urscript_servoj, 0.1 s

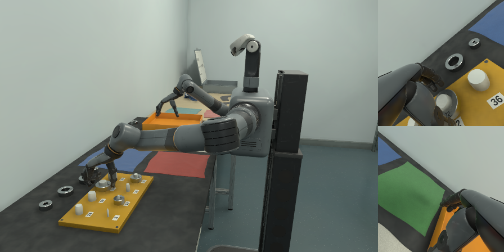R joints 8 58 11 132 54 -93 31, 503 -348 127, 0 0 -100, 100 0 0, 96, tips 17 -13 122, 29 106 123, 6 107 125, -18 107 121. L joints 31 97 -44 122 60 -47 53, 562 361 40, 1 0 -100, -100 -2 -1, 67, tips 17 -5 124, 27 -89 125, 6 -89 125, -13 -40 67. Torso joints 567. Base. Camera 91 1200 523, 17 -94 -28, -98 -18 2
servoj([0.1385, 1.0086, 0.1845, 2.2976, 0.9341, -1.6310, 0.5447]) # right
rq_move(0) # right
set_thumb([0.017, -0.013, 0.122]) # right
set_index([0.029, 0.106, 0.123]) # right
set_middle([0.006, 0.107, 0.125]) # right
set_ring([-0.018, 0.107, 0.121]) # right
servoj([0.5380, 1.7005, -0.7607, 2.1304, 1.0400, -0.8117, 0.9238]) # left
rq_move(76) # left
set_thumb([0.017, -0.005, 0.124]) # left
set_index([0.027, -0.089, 0.125]) # left
set_middle([0.006, -0.089, 0.125]) # left
set_ring([-0.013, -0.040, 0.067]) # left
set_torso([0.567])
set_base([0.000, 0.000, 0.0000])

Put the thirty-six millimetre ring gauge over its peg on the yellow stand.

servoj([0.1392, 1.0088, 0.1834, 2.2964, 0.9340, -1.6306, 0.5446]) # right
servoj([0.5823, 1.7004, -0.7340, 2.1295, 1.0973, -0.8718, 0.9224]) # left
rq_move(67) # left
set_thumb([0.017, -0.003, 0.124]) # left
set_index([0.027, -0.090, 0.125]) # left
set_middle([0.006, -0.090, 0.125]) # left
set_base([0.000, 0.000, 0.0001])
